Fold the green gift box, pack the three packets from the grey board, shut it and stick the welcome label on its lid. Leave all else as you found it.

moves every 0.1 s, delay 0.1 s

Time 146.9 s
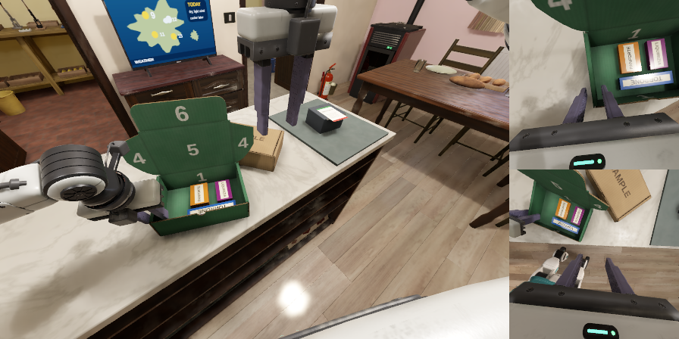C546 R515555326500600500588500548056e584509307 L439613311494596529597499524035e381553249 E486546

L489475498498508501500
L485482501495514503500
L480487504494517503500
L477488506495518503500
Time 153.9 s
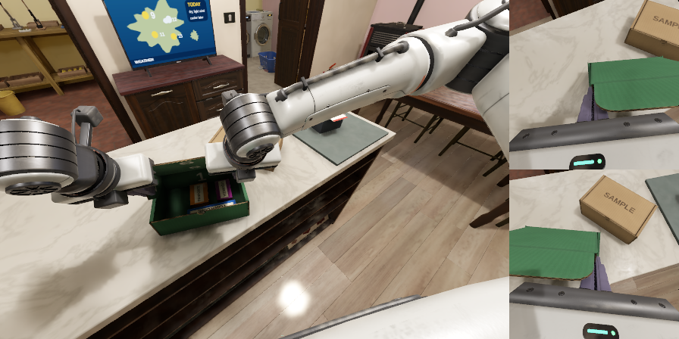C546 R493595330485584552598504520002e573518313 L440594317487584553595496530002e381530250 E486546

L501503499
hold
hold
hold
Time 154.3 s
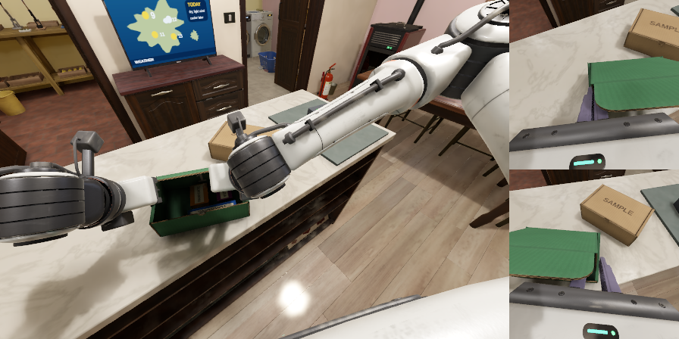C546 R493597329483578560598505521025e572520313 L441597315486579560595495529002e380532250 E486546

R500498499
R502489492
R505479485
R508473480e505480493
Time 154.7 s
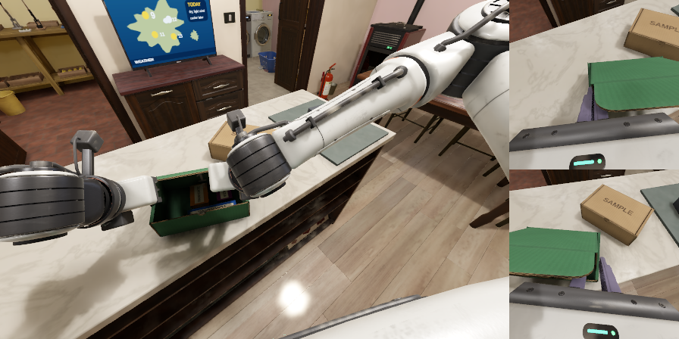C546 R494595328483579560598505521025e572519313 L441597315486579560595495529002e380532250 E486546

R510472479
R511479485499497499500
R513488493498494497500
R518495500497490495500
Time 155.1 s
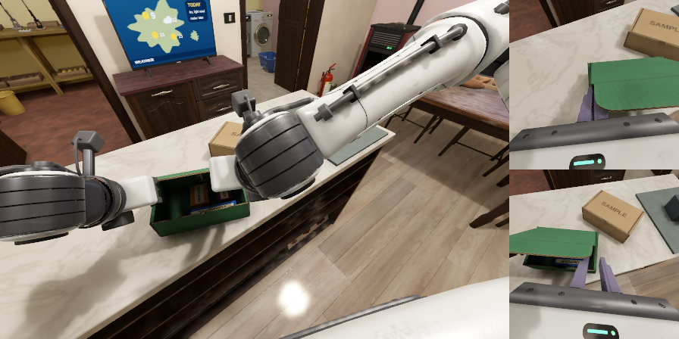C546 R498584320483579559597505522025e576512310 L441597316486579560596495529002e381532250 E486546

R521499503497486494500
R518501505497484493500
R512502505496483493500
R506503505496483493500
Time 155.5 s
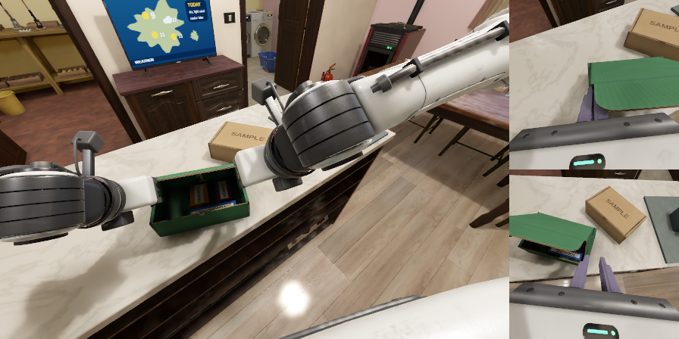C546 R506583320479583552591498541025e591513306 L440597316486579560595495529002e380533250 E486546

R504503504497484493540
R503502503497484492540
R502502502496483492540e506500497
R501503503496483493540
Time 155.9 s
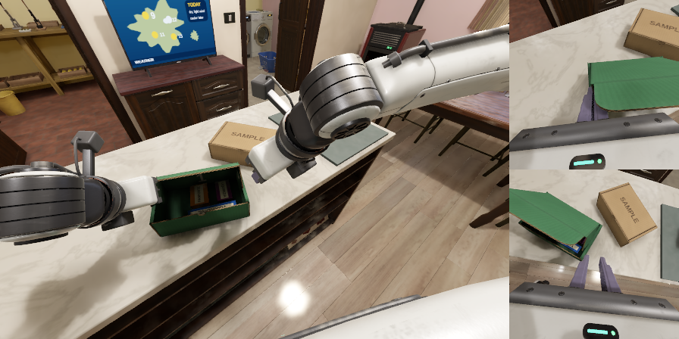C546 R508584322476588541578492562025e598516304 L441597316486579560596495529002e380532250 E486546

R501503504497483493540
R501503503497483493540
R500503502496484493540
R500503502496484493540
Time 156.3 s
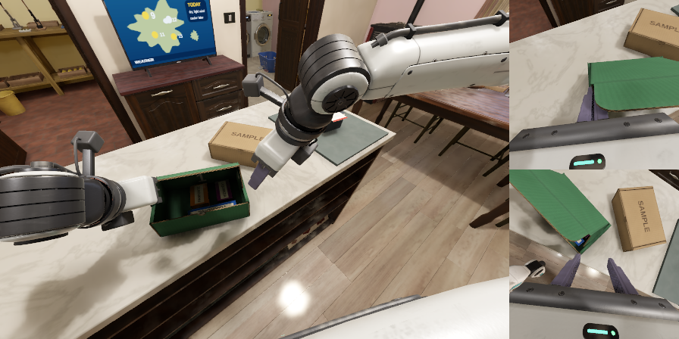C546 R508585323477593530558489581075e599517303 L441597316486579560596495529002e380532250 E486546

R499502502497483493532
R499502502497483493500
R498502502497484493500
R495502502497485493500
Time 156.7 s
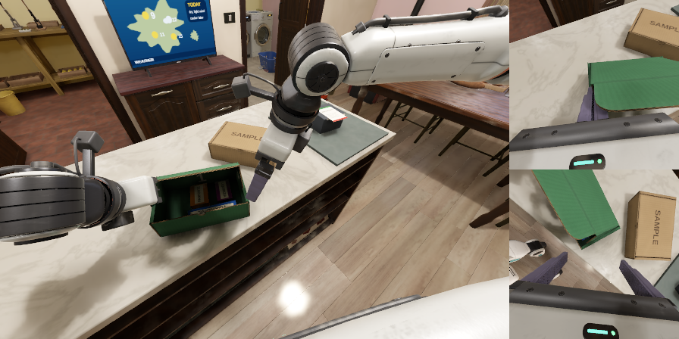C546 R508586324480596519535489593128e596518305 L441597316486579560596495529002e380532250 E486546

R489503501497486494500e479495507
R476503498497485494500
R462502495497484493500
R454503493497484493500
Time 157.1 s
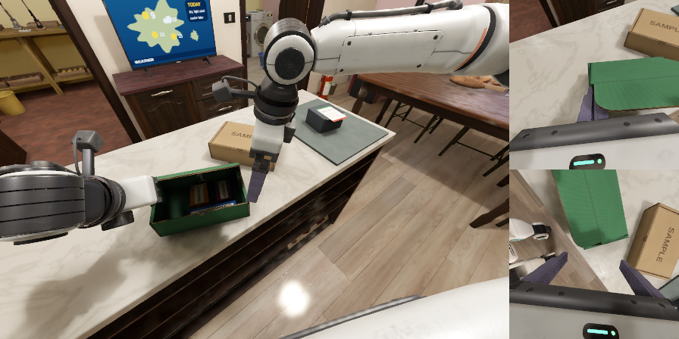C546 R502587324486599510512492599128e586517309 L440597316486579560595495529002e380532250 E486546

R452503492497484493500
R456503491497485494500
R461504490497486495500e450502499
R471505490498489496500
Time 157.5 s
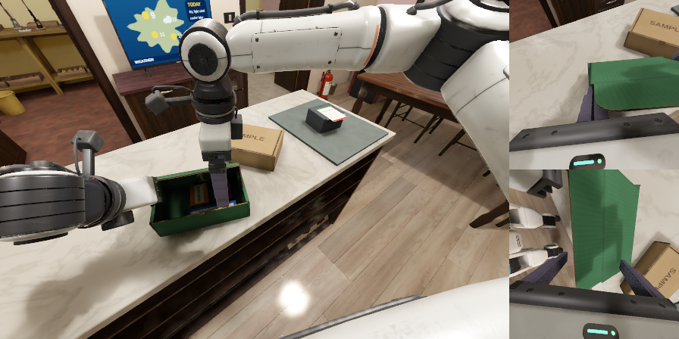C546 R483589321496600502487497599128e560518313 L441597316486579560596495529002e381532250 E486546

R482505492499493498500
R492503495
hold
hold
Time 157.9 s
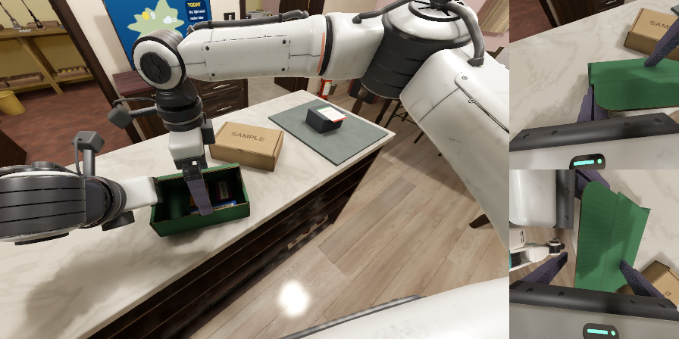C546 R474591317500600499475501597128e549519312 L441597316486579560596495529002e380532250 E486546

hold
L500500500501500500523
hold
hold
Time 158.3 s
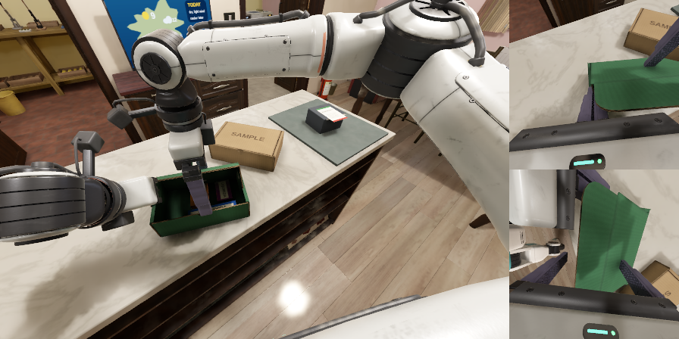C546 R474591317500600500475500597128e549519312 L441597316486579560596495529002e380533250 E486546

hold
hold
hold
L501495495499500499500
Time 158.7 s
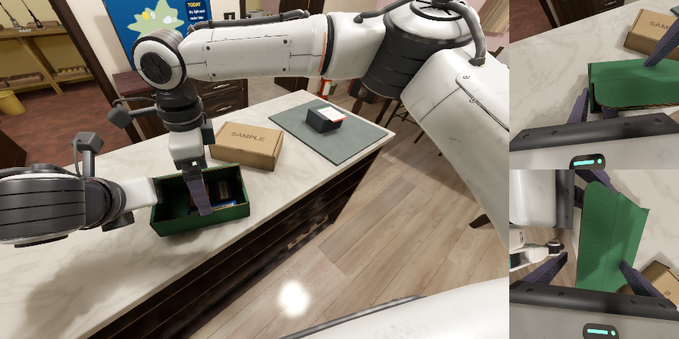C546 R474591317499600500475500597128e549519312 L441597316486579560596495529025e380533250 E486546

L504486486496499499500
L504479479495499499500
L503478478494499499500
L498483480494499498500
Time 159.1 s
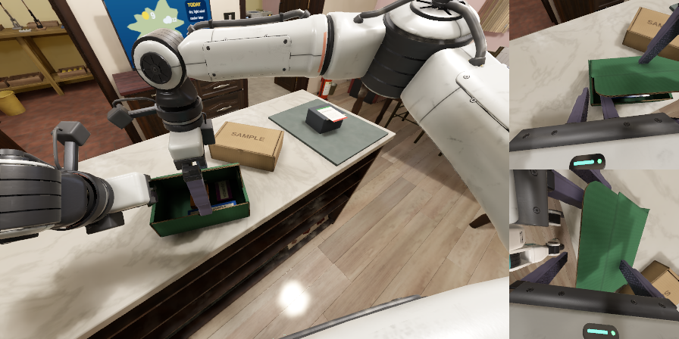C546 R474591317499600500475500597128e549519312 L442591309486582556595495530025e380529248 E486546

L494490486494499498500
L489496490494499498500
L486500493493500498500
L486501497494501498500
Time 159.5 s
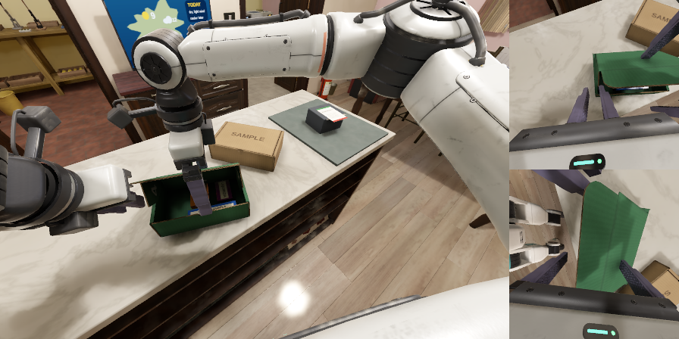C546 R474591317499600500475500597128e549519312 L439587303488587548595495532025e378527243 E486546

L488501502495501497500
L490502511496503494500
L491503523496505490500e494507487
L491502534497507487500e496506491
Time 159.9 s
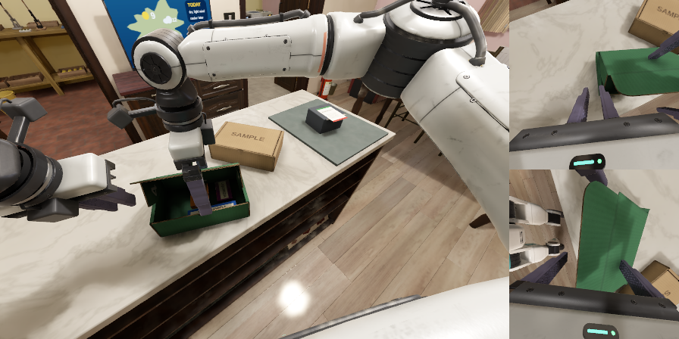C546 R474591317499600500475500597128e549519312 L434588306497591541595490529025e374529236 E486546

L491501542497508485500
L492502544497508485500
L495504543497508485500
L503508541497507484500
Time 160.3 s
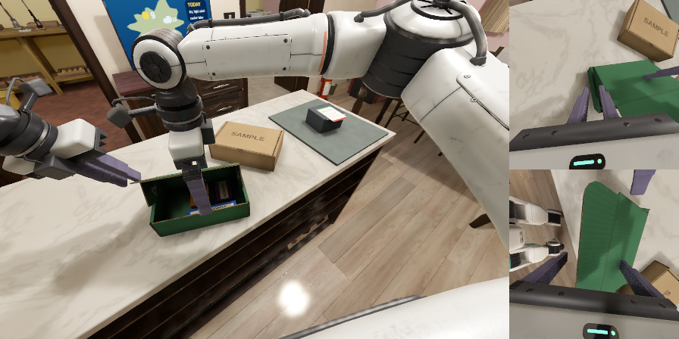C546 R474590317499600500475500597128e549519312 L430588324522591535594470519025e374532236 E486546

L513514540496504484500
L522519540495502484500
L526522540494502484500
R501502499 L527522539494502484500
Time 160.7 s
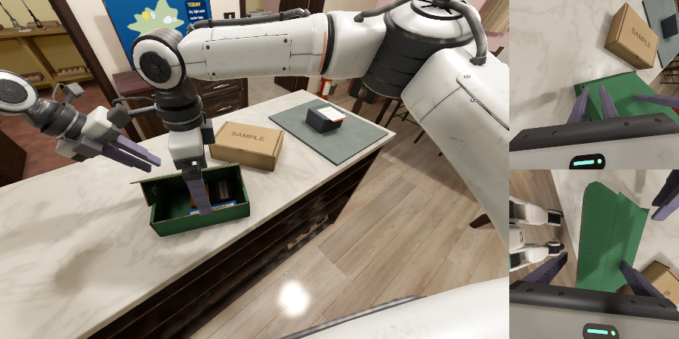C546 R474590317499600500475500597128e549519312 L436595341546585526585449517025e380539250 E486546

R501506496500499499500 L528522537494502484500
R502510493500498499500 L531522529494501486500
R503514491 L534523518494500491500e533514527
R503515491499499500500 L536522508494500495500
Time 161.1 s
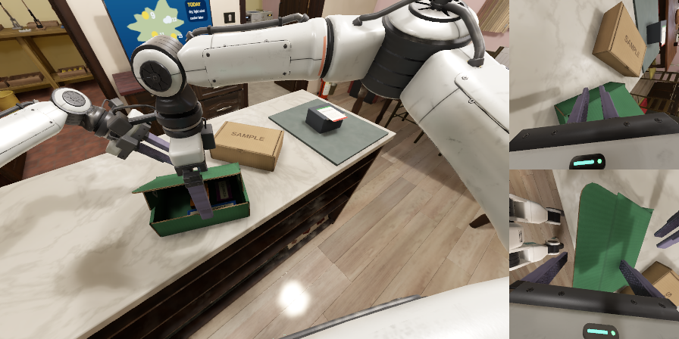C546 R474593316500600501474499597128e549519312 L449604355565575517572433521025e396549268 E486546

R503517491 L537521501494499497500
R502518492 L531518497495499498500
R502518494 L517510496
R501516495 L506503496
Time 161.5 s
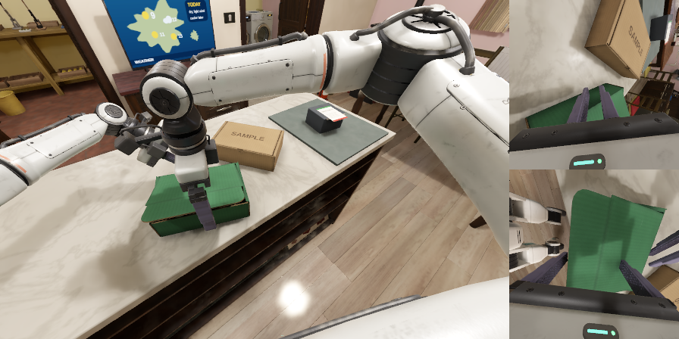C546 R475599312500600501474499596128e550522313 L463612356568573511569432526025e405554274 E486546

R501513496e500504501 L502501494500500500500
R500509499e499501500 L501500494
R499504503 L500500496
R499502506500500500500
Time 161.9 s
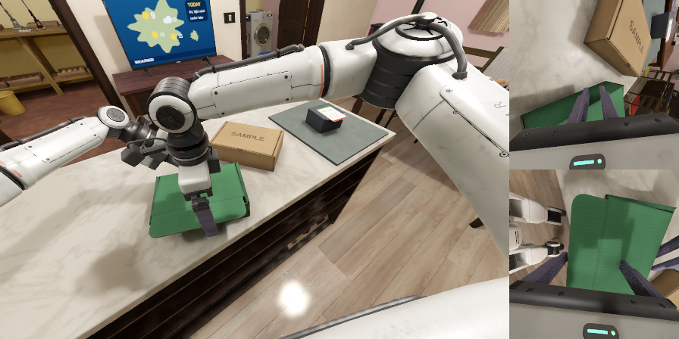C546 R476603311500600501473499596128e550523313 L464612354568573512569432526025e403555273 E486546

R499501507
R498499506503500501500
R498497508506500502500
R497495511509500503500
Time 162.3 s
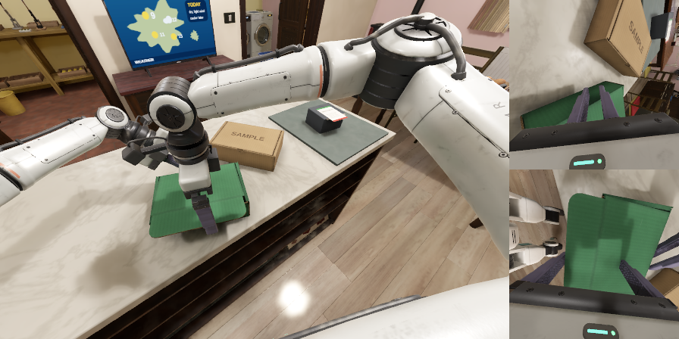C546 R475603313499600503473497596128e550523313 L464612354567573512569432526025e403555273 E486546

R496494515511500503500
R494494522510501503500
R492496530509501503500
R490497537508501503500
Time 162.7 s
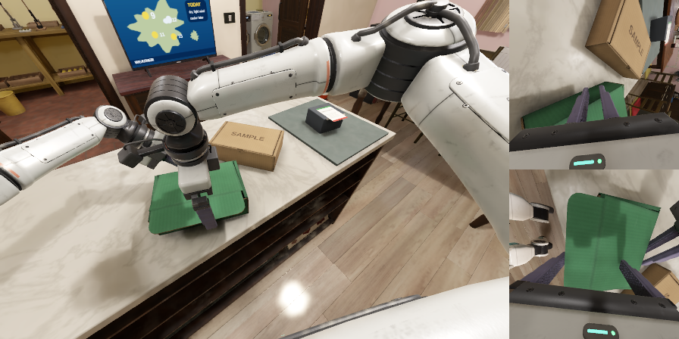C546 R474601317496599513473486595128e550520313 L462612356567573514569432526026e403554273 E486546

R490498538506501502500e495500499
R493500527504501501500
R495499519
R497501512503500501500 L502500498
